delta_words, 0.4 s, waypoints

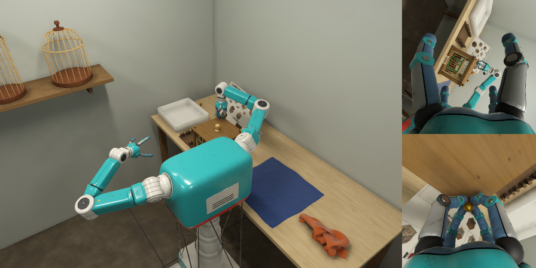R 110 1133 1755, -1 100 2, -54 -2 84, 11, tips 0 -13 122, 12 0 122, 0 11 122, -12 0 122. L -362 1087 1372, 40 41 82, -73 -40 55, 126, tips 0 73 123, 73 0 123, 0 -73 123, -73 0 123. Base. Camera 1353, -1 59 81, 100 2 0

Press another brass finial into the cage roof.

R down 2 away 1 close 10t500520486i472497481m500472479r528497480 L away 1t500500500i500500500m500500500r500500500 B500500500
